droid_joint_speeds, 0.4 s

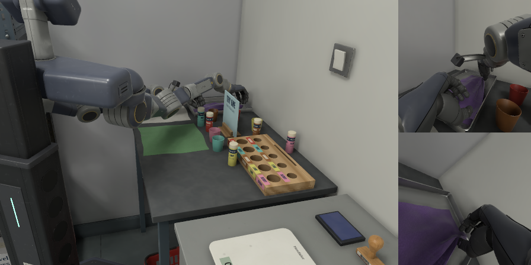R joints 7 76 42 22 -61 -36 7, 796 -453 894, 22 -36 -91, 87 -34 35, 16, tips 15 32 124, 21 61 126, 4 66 125, -13 64 122, -28 63 110. L joints -27 68 -33 27 39 -20 35, 676 -290 908, 14 -73 -67, -92 14 -35, 18, tips 15 -31 124, 21 -64 125, 4 -64 125, -12 -63 122, -28 -63 109. Torso joints 483. Base. Camera -693 -637 1451, 87 22 -44, 26 -96 3

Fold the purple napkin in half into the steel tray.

[0.00, 0.00, 0.00, 0.00, 0.00, 0.00, 0.00, 0.70, 0.000, 0.000, 0.000, -0.001, 0.000, -0.002, 0.000, 0.000, 0.000, 0.000, 0.008, -0.001, 0.000, 0.011, 0.000, 0.00, 0.00, 0.00, 0.00, 0.00, 0.00, 0.00, 0.71, 0.000, 0.000, 0.000, 0.000, 0.000, 0.000, 0.000, 0.000, 0.000, 0.000, -0.013, -0.001, 0.001, -0.008, 0.000, 0.000, 0.000, 0.000, 0.000]
